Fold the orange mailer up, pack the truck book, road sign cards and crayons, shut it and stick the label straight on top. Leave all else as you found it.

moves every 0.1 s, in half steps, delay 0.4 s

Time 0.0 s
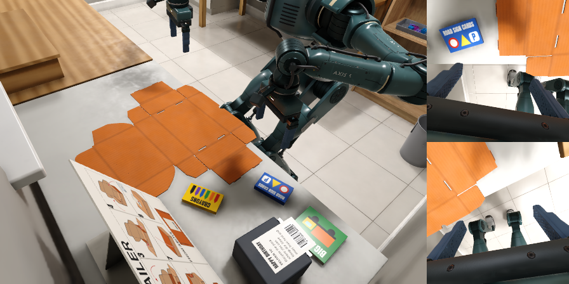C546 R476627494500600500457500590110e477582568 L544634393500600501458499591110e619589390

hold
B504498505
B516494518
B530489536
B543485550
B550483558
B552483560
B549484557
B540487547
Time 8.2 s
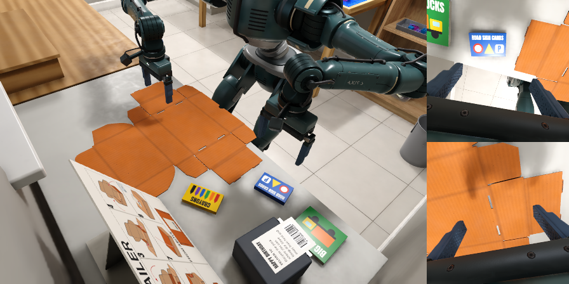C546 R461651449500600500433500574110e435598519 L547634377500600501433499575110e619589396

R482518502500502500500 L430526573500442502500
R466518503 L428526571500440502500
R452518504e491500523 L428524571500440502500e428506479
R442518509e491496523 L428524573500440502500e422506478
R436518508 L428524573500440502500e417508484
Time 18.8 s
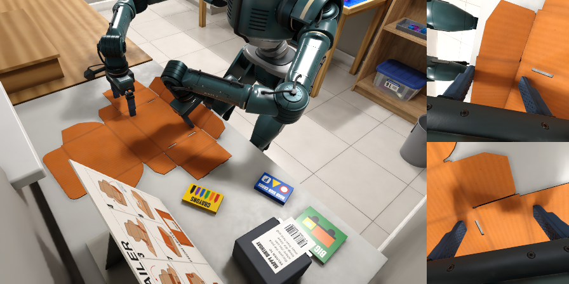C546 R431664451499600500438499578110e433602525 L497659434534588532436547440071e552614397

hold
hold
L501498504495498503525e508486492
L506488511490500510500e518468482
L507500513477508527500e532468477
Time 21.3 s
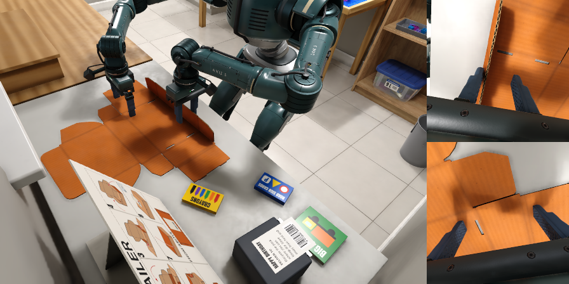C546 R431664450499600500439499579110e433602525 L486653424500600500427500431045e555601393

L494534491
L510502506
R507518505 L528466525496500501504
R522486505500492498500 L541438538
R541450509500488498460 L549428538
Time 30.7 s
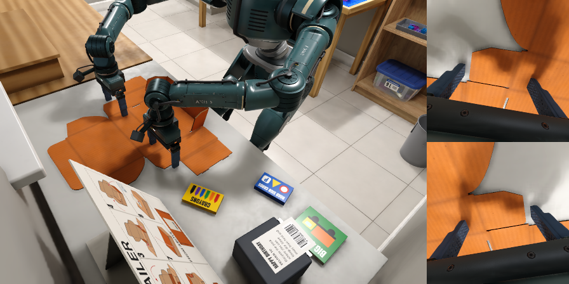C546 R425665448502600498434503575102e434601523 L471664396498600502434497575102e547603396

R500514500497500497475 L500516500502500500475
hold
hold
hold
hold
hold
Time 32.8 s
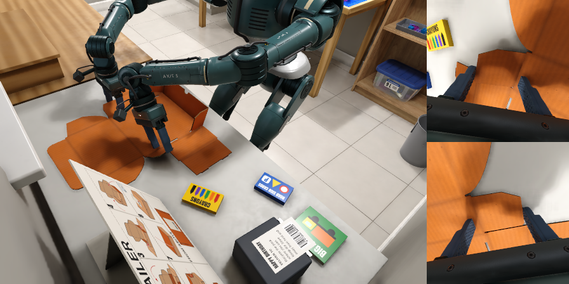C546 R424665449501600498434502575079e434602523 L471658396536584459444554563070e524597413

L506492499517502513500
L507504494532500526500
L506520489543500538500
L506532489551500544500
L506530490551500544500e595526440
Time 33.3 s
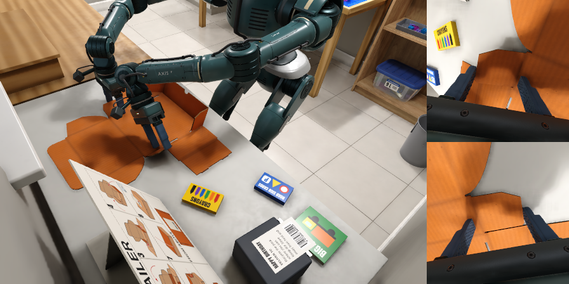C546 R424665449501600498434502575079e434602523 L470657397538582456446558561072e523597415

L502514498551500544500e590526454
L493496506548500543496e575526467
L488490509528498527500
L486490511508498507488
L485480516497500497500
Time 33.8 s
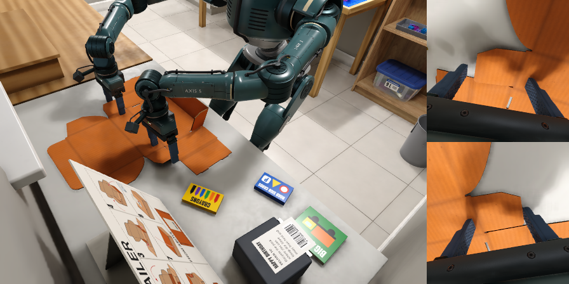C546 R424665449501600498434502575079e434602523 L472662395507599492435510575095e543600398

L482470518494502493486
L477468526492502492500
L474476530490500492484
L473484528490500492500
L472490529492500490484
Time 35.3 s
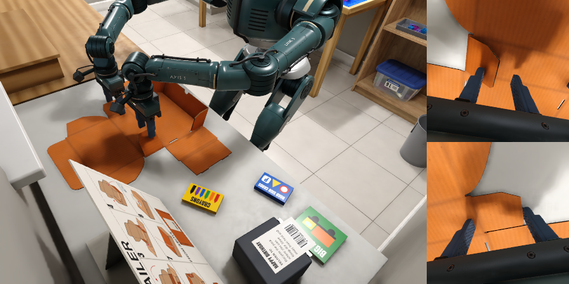C546 R424665449501600498434502575079e434602523 L457658413500600500434500575045e531600407

L557450469500500500540
L576488481500500500540
L585506485500500500540
L584512490502500500540
L568520510502500500535
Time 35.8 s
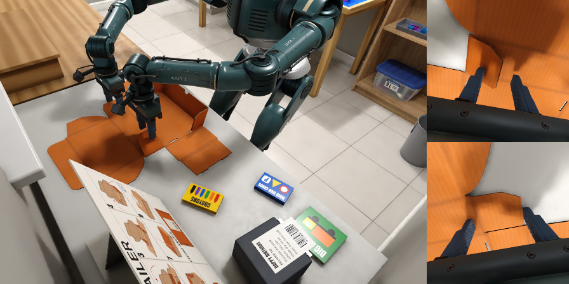C546 R424665449501600498434502575079e434602523 L459656411500600499434501575048e534598404

L551530528
L543534536
L538536535
L523540522e510514500
R507514494500500500500 L508544507e504510501
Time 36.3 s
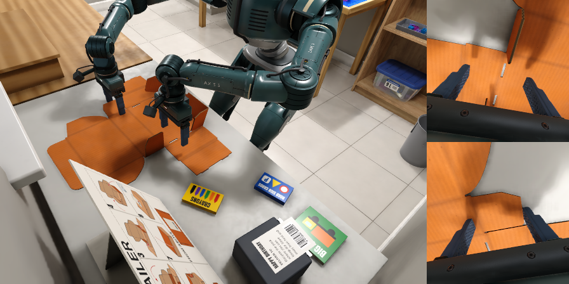C546 R424665449501600498434502575079e434602523 L480656409499600500434500575093e554599393

R507510492505500503500 L500530500e498508502
R507506492512500510500
R508504492518500515500
R508502492520500518496
R510500492525500521500
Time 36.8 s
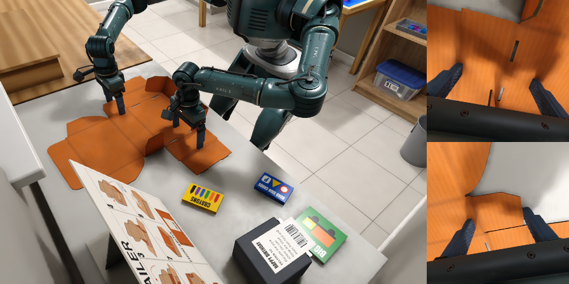C546 R424665449501600498434502575079e434602523 L488664416500600500434500575110e559602392

R512498489529500522500
R514498489532500524500
R513500487530500526493
R515502486530500524500
R517504484527498521500
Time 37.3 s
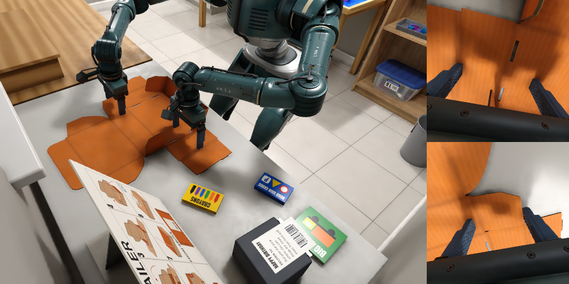C546 R424662448486598515436479574078e437598514 L488664416500600500434500575110e559602392

R515510486517498511500
hold
R512516491
hold
R510514492497498495524
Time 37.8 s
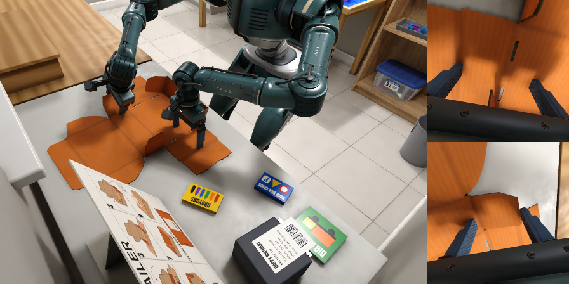C546 R425658447463583542446444563071e449597497 L488664416500600500434500575110e559602392

R506502499494498491500
R499492506486498485500
R499506504471498472500e448488561
R493522506459500462500
R491532506451500455500
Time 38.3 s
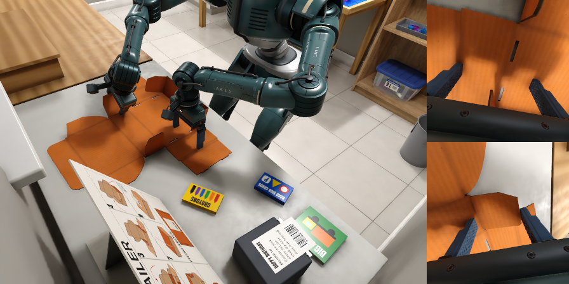C546 R425658447461581544448441562071e450597495 L488664416500600500434500575110e559602392

R491530506449500454500
R496512499449500454500
R504496491452500457497
R507490486470502474500
R511490485492502493487e498496500
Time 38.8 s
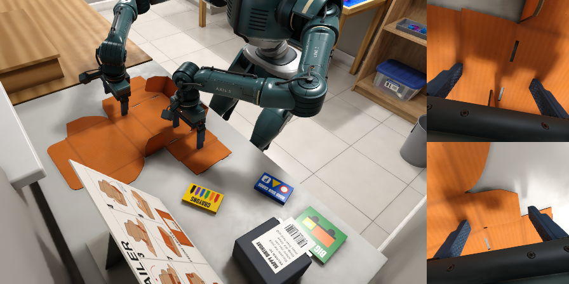C546 R425661449485597517435477573095e437597513 L488664416500600500434500575110e559602392

R515482482505500503500e502480481
R518470480507498505486
R525470472510498506500
R526476470510500508484
R526482470510500508500
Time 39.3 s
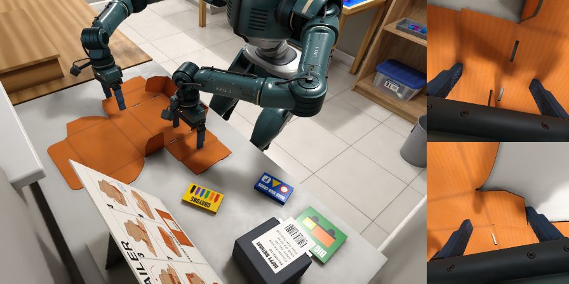C546 R425660448512598485436519574084e432603529 L488664416500600500434500575110e559602392

R526490468510500508484
R526502468512500510500
R526510468510500508500
R526520468505500505500
R524530468
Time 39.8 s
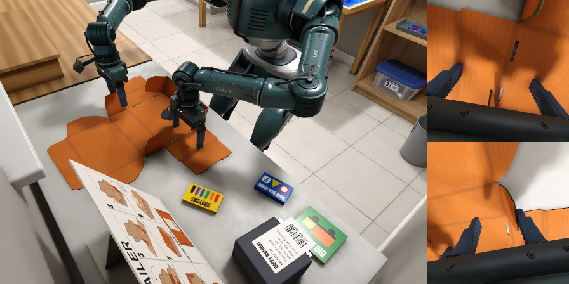C546 R431652441506600493434509575057e434597520 L488664416500600500434500575110e559603392

R523544473
R518552478
R509542486
R499516496
R483470516e483478516
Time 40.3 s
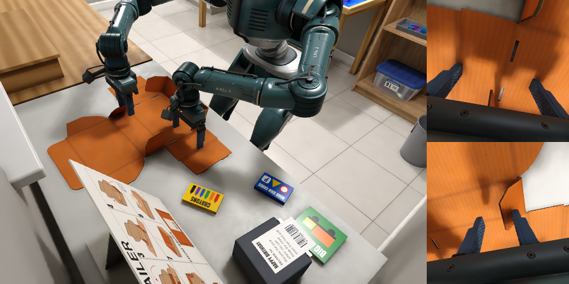C546 R439655433500600500434500575045e441598508 L488664416500600500434500575110e559603392

R466436532502500500490e472462533
R454450535503500495500e477470526
R449488528507500492500e491494514
R444508523508500490500e500502500
R449508519508500490465
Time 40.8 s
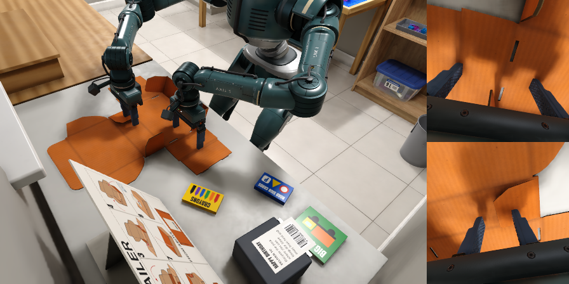C546 R440660431500600500434500575045e442599506 L488664416500600500434500575110e559603392

R468506513
hold
R498502498
hold
hold
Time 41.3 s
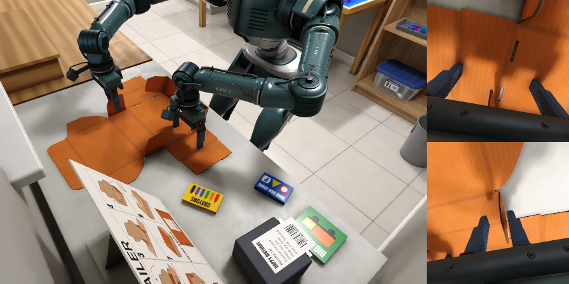C546 R426654439506600505434501575026e440596509 L488664416500600500434500575110e559602392

hold
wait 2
R502496502495500505507 L500528498
R508488508490500512500 L500530498
R516484517487502515500 L500532498
R526486525487500515500
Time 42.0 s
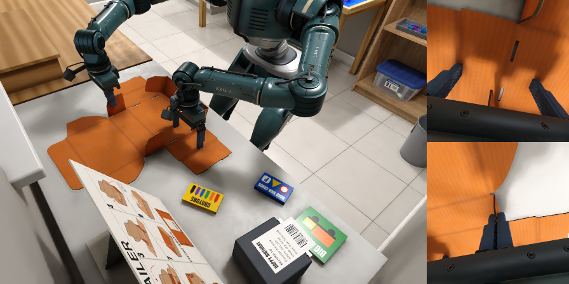C546 R425654440507600505434500575002e440596510 L488664416500600500434500575110e559602392

R533490528485500516507
R537496529485500516500
R539504530485498516500
R539510530483498518500 L501532496
R537520529485498518500e491506541
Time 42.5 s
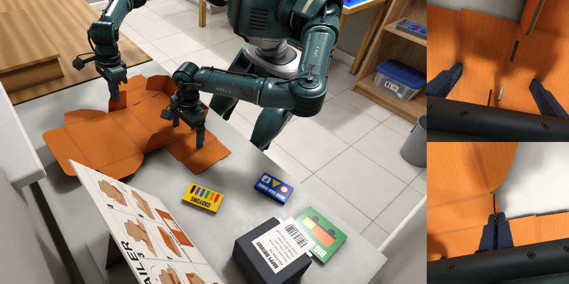C546 R428651443493600495434499575003e434595521 L487664416500600500436499577110e559602392

R534528525487498515500e494508530
R529536522488498513500
R527540519488498513500
R519542512
R510542506
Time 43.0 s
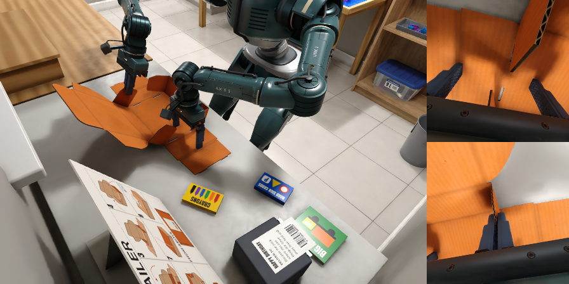C546 R437651451473594477435500576003e430595535 L487664416500600500436500577110e558602392

R504542501501498496500
R500540498
hold
hold
hold
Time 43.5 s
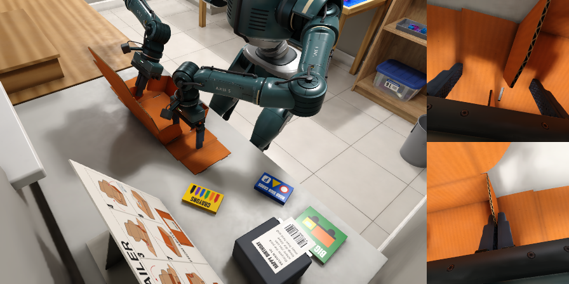C546 R442656455463587469435500576003e429599539 L487664416500600500436500577110e558603392

hold
R497512497502500498490 L495508507482496520490
R498506498500500500500 L489486517462498543460
R500508500495500505500 L484478510452500553460
R500510502492500510500 L480478492452498553460
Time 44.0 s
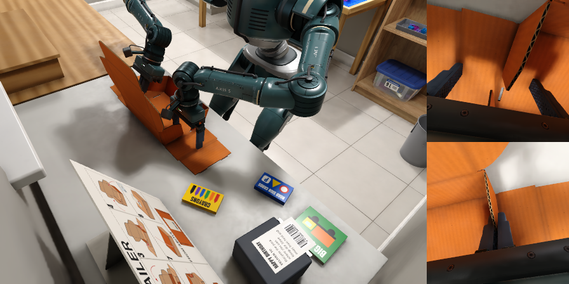C546 R443659456464587468434500575003e430600539 L487664416499600500436500577110e558603392

R500512502490500510500 L478488484465500545460
R500510502492500510500 L475496481476500532460
R500508502495500505500 L477506480487500515460e498506502
L480516482495500503460e492502502
L487516487498500500462
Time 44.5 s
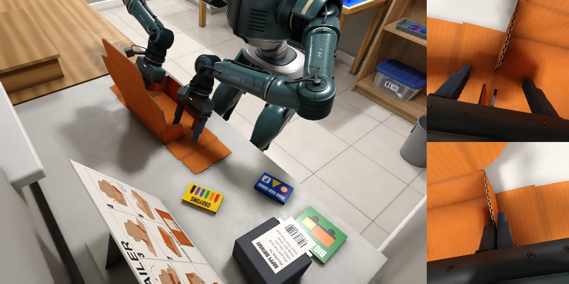C546 R443660456460585465434500575002e429602540 L485661417465589470436501576080e564603390

hold
R500506498500500500500
hold
L502512500
L502508500
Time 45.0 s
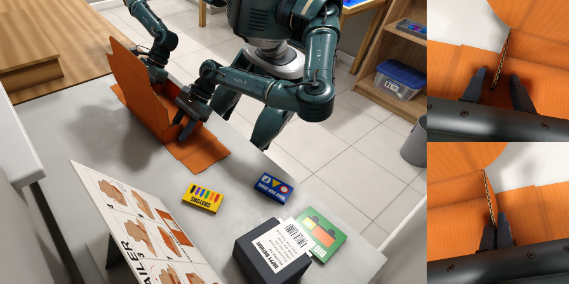C546 R443660456456581462434500575002e430603541 L479661413453579460436500577036e565605390

L505502503500500500500
L508498507500500500484
L503498505
hold
hold
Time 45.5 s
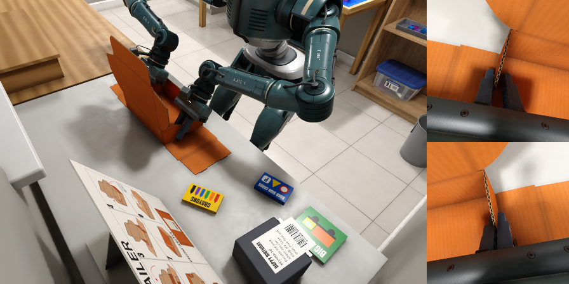C546 R443660456455581462434500575002e430603540 L479661413453579461436500577016e565605390

hold
hold
L500500500500500500500
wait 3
L498500500500500500512
hold
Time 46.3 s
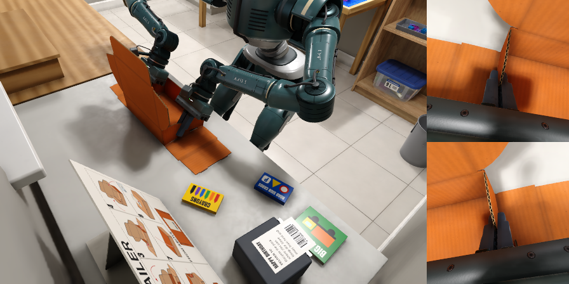C546 R443660456455581462434500575002e430603540 L480660414454579461435500576002e565605390

hold
L500502498
L502500500500500500512
L507494505
L512492510
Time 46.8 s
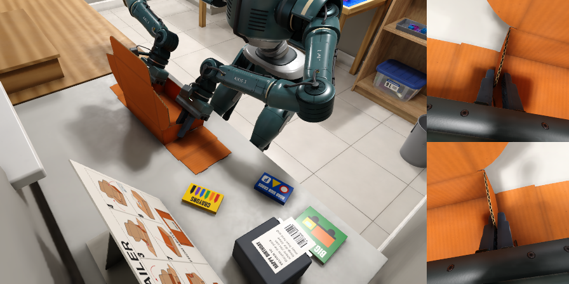C546 R443660456455581462434500575002e430603540 L480660414454579461435500576014e565605390

L515496513498500502500
L513502512
L508504507
hold
hold
